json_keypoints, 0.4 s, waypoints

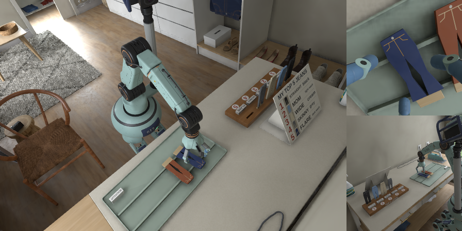R 472 -37 69, 1 -4 -100, -79 -62 2, 79, tips 0 -48 147, 41 24 147, -41 24 147. Base. Camera 928 -404 1001, -56 37 -74, 67 72 -15
{"arm": {"points": [470.3, -31.9, 188.4, 510.8, -6.1, 67.7, 432.4, -67.4, 69.4], "thumb": [0.0, -47.6, 146.9], "index": [41.1, 23.8, 146.6], "middle": [-41.5, 24.3, 147.0]}, "base": [0.0, 0.0, 0.000]}

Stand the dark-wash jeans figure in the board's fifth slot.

{"arm": {"points": [472.5, -36.9, 146.6, 511.5, -3.7, 27.2, 434.2, -66.4, 26.0], "thumb": [0.0, -47.8, 146.9], "index": [42.0, 23.9, 146.6], "middle": [-41.6, 24.2, 147.2]}, "base": [0.0, 0.1, 0.000]}
